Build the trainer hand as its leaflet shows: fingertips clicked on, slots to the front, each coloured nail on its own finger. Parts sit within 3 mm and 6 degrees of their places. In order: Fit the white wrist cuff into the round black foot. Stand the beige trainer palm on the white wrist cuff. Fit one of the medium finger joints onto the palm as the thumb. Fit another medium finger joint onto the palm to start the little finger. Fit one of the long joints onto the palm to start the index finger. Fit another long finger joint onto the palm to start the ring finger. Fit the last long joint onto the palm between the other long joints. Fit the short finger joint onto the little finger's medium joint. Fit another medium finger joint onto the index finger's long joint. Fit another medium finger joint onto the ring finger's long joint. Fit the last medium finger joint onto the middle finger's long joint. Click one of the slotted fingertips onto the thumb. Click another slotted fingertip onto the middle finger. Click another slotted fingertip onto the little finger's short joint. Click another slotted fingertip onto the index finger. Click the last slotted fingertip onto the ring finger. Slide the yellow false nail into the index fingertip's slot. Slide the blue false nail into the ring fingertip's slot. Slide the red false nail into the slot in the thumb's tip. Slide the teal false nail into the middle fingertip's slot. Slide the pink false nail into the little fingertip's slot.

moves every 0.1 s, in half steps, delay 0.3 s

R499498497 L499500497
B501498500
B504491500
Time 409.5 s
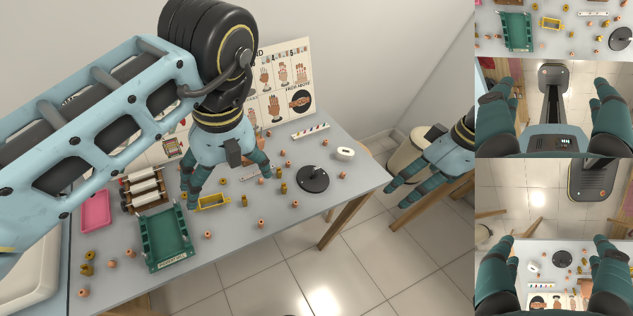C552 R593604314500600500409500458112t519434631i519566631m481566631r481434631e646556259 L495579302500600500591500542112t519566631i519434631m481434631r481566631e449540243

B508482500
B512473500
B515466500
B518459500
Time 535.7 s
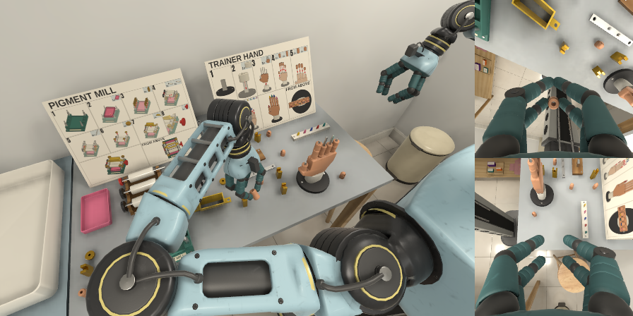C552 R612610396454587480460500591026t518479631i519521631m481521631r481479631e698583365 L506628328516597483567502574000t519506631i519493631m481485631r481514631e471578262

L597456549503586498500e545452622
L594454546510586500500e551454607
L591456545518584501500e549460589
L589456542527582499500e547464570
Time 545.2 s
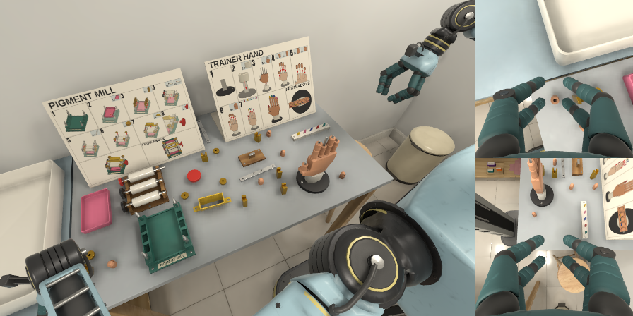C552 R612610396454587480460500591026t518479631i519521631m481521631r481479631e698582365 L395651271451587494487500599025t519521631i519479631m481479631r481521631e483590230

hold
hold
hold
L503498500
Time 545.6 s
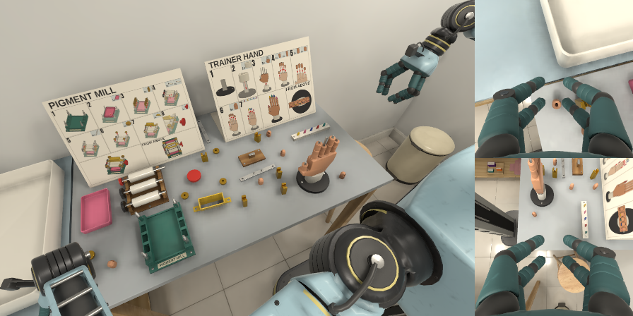C552 R612610396454587480460500591026t518479631i519521631m481521631r481479631e698582365 L394653270449586493486500599025t519521631i519479631m481479631r481521631e483590231

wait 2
L508508504t500498500i500504499m500504499r500496499
L512518509500498500500t500494498i500511496m500511496r500489496
L512528509t500497500i500505499m500505499r500495499
L511532507t500501501i500498501m500498501r500502501
L508532504
L506528501
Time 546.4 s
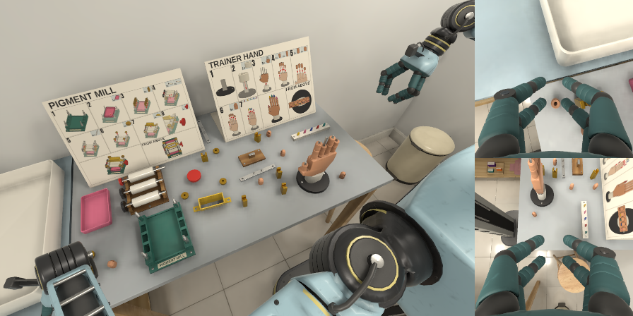C552 R612610396454587480460500591026t518479631i519521631m481521631r481479631e698582365 L395654271449586493486500599020t519519630i519483630m481482630r481517630e483590231

hold
hold
hold
Lt500494500i500505500m500505500r500495500
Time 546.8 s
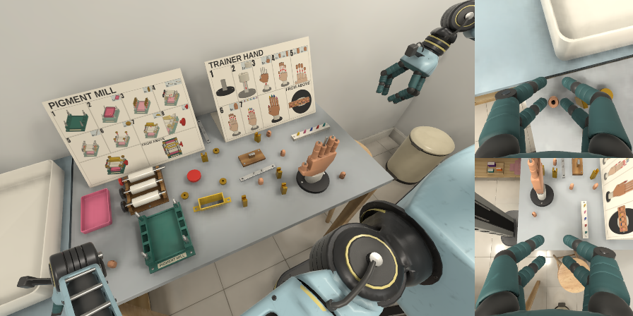C552 R612610396454587480460500591026t518479631i519521631m481521631r481479631e698582365 L396659272449586493485500599021t519519631i519482631m481481631r481518631e482589232

hold
Lt500494500i500505500r500495500
Lt500494500i500505500m500505500r500495500
Lt500494500i500505500m500500499r500500499
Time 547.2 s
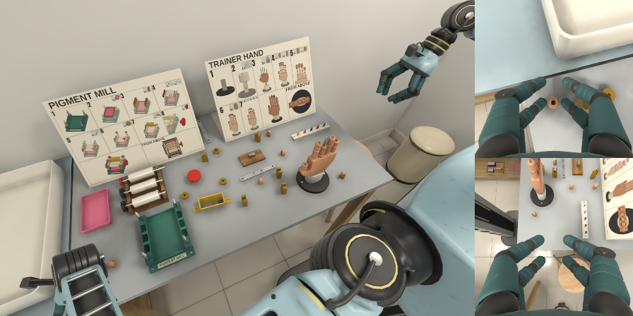C552 R612610396454587480460500591026t518479631i519521631m481521631r481479631e698582365 L396661272449586493485500599020t519518631i519482631m481481631r481518631e482589232

Lt500494500i500505500m500499500r500500499
Lt500494500i500505500
Li500505500
Lt500499500i500501500m500502500
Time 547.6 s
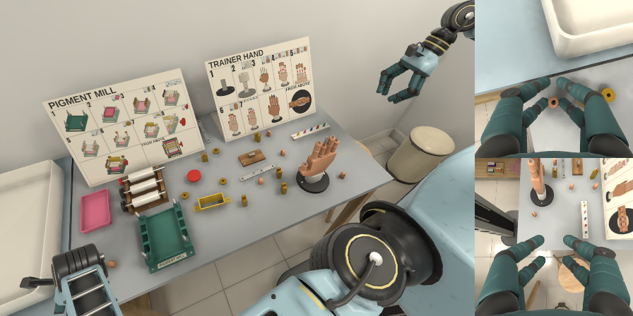C552 R612610396454587480460500591026t518479631i519521631m481521631r481479631e698582365 L396661272449586493485500599006t519510631i519488631m481484632r481515632e482589232

Lt500496497i500506497m500508497r500493498
Lt500497498i500505497m500506498r500495499
hold
Li500504498
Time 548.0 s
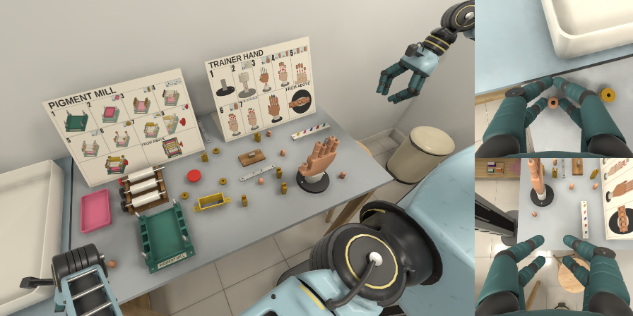C552 R612610396454587480460500591026t518479631i519521631m481521631r481479631e698582365 L396661272449586493485500599000t519506632i519492632m481483631r481516631e482589232

hold
hold
L502482499
L502466499
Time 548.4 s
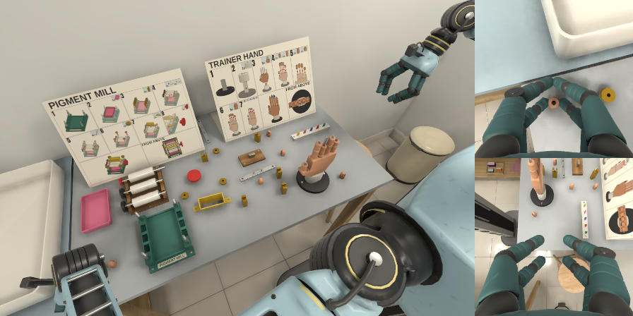C552 R612610396454587480460500591026t518479631i519521631m481521631r481479631e698582365 L396661272449586493485500599000t519505631i519492631m481485631r481515631e482589232

L502456499
L502458499t500498499i500503499
L503470498498500501500
hold
L502492499
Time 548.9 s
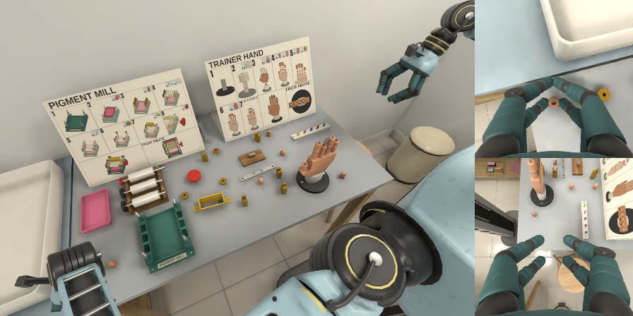C552 R612610396454587480460500591026t518479631i519521631m481521631r481479631e698582365 L396657272449586493485500599000t519505631i519492631m481485631r481515631e483589231

hold
hold
hold
L519490508502508496500
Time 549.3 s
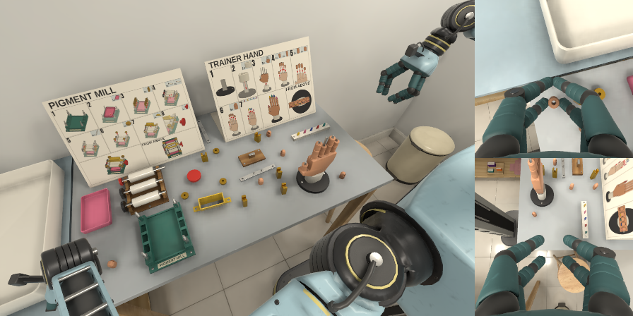C552 R612610396454587480460500591026t518479631i519521631m481521631r481479631e698582365 L396653272449586492485500599000t519505631i519492631m481485631r481515631e483589231

L536480517503518490500e515506480
L566466532501532482500e522510473
L590456544500544474500e523512471
L608448553499554470500
L615444560497560467500i500503498
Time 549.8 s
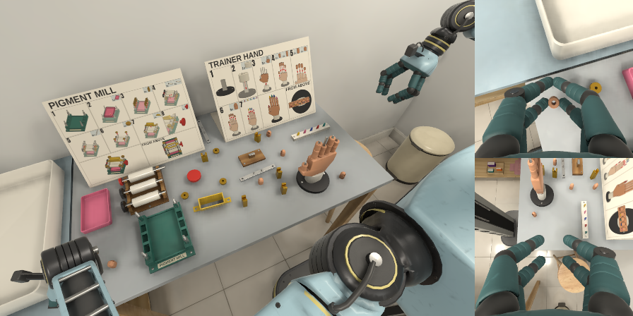C552 R612610396454587480460500591026t518479631i519521631m481521631r481479631e698582365 L399652274451587495491500600000t519505631i519492631m481485631r481515631e484589229

L619442561494562467500
L622442562491562466500
L623448563489562470500e493500508
L626454564487564474500
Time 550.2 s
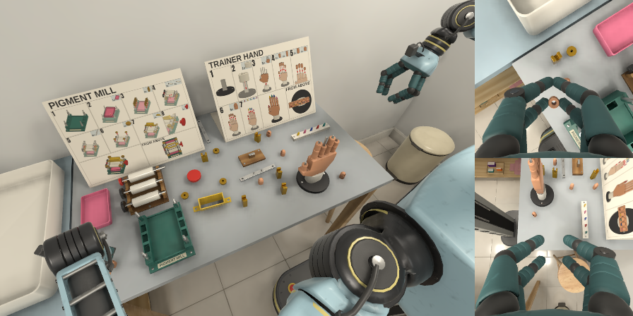C552 R612610396454587480460500591026t518479631i519521631m481521631r481479631e698582365 L416644283465594507520500598000t519505631i519492631m481485631r481515631e488591225

L627458565487566477500
L629460567486566478500
L630462566485566481500
L630462566485564484500
